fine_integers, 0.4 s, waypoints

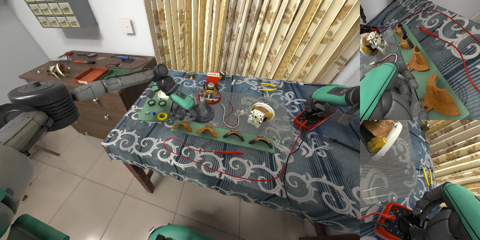R 665 -322 94, 30 -30 -90, 77 64 4, 16, tips 15 31 124, 24 63 126, 6 62 125, -10 40 66, -21 39 59. L 557 158 30, -8 -2 -100, 8 100 -2, 24, tips 16 -20 107, 17 -74 108, 6 -43 74, -10 -40 66, -21 -39 60. Base. Head 18 36. Camera 172 27 471, 63 25 -73, 30 -95 -6
66532,-32166,9387,11611,24580,-2076,1616,1487,3135,12418,2378,6280,12579,580,6221,12548,-1017,3992,6576,-2119,3946,5932,55654,15754,3013,-1266,-30643,299,2397,1600,-1971,10658,1675,-7415,10798,643,-4321,7384,-958,-4028,6579,-2103,-3891,5966,0,0,0,3149,6273

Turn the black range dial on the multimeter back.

67318,-32976,6699,13355,23632,-1645,1545,1528,3190,12443,2376,6310,12482,577,6204,12534,-1022,3990,6567,-2084,3956,5948,55635,15721,2963,-1275,-30636,300,2415,1660,-1976,10727,1683,-7424,10791,642,-4359,7318,-961,-4037,6538,-2081,-3884,5970,-48,64,-6,3142,6272
